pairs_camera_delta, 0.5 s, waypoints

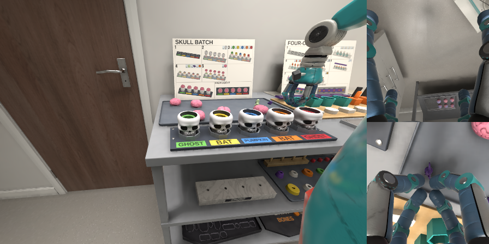R 421 -72 466, -1 88 47, 24 -46 85, 12, tips 0 -14 121, 12 0 119, 0 12 119, -11 0 120. L -489 1 -109, 0 88 48, 75 -32 58, 126, tips 0 73 123, 73 0 123, 0 -73 123, -73 0 123. Base. Head -41 29. Camera 214, 0 -88 -48

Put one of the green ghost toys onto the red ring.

R: position x=-1 y=+14 z=+8 rotation rx=+0.0 ry=+0.1 rz=+0.0 grip=-3 thumb thumb_x=+0 thumb_y=+1 thumb_z=+0 index index_x=-2 index_y=+0 index_z=+0 middle middle_x=+0 middle_y=-1 middle_z=+0 ring ring_x=+2 ring_y=+0 ring_z=+0 | L: position x=+0 y=+0 z=+0 | base forward=+0 left=+0 turn_left=+0.0
